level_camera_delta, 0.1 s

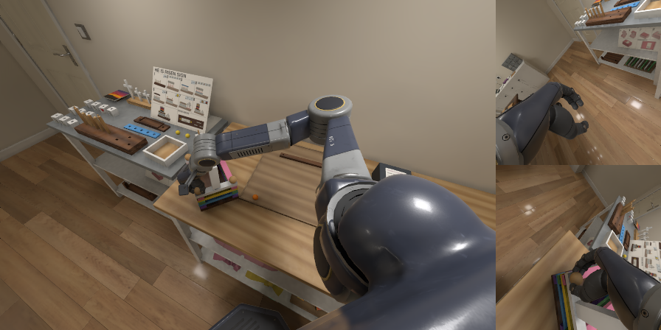R -175 531 388, 18 98 7, -93 14 35, 22, tips 15 29 124, 23 65 125, 6 67 126, -10 41 57, -22 41 52. L -537 403 -21, 0 100 0, 70 0 -72, 32, tips 15 -23 124, 23 -70 125, 7 -70 125, -10 -40 66, -22 -39 59. Base. Head -34 46. Camera 654, 0 72 69, 100 0 0

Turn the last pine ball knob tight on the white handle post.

R500500501500548499485t499510497i499495498m500491497r500501499l501500500 L501500500500500500501t500500500m500500500r500500500l501500499 B500500500
